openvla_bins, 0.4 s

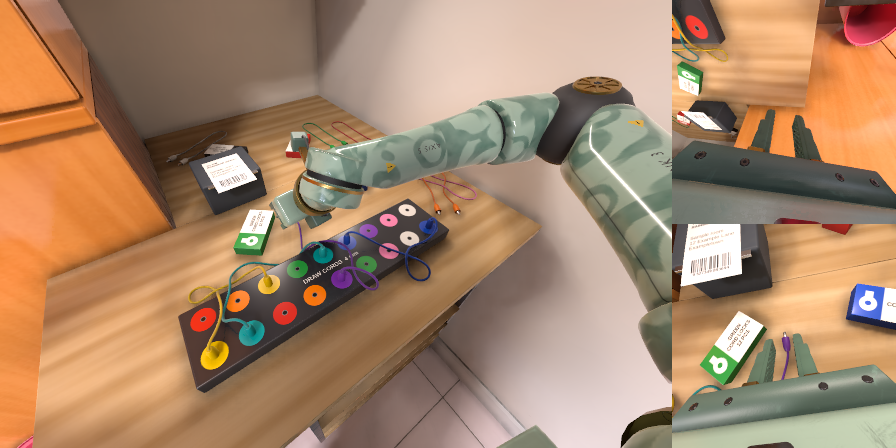R -83 -25 501, -39 15 91, 78 -46 42, 26. L -357 71 225, -17 25 95, -94 25 -23, 26. Base. Head -20 47. Camera 381, 0 -68 -73

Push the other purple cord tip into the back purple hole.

128 136 138 128 129 129 60 128 128 128 128 128 128 60 128 128 128 128 128
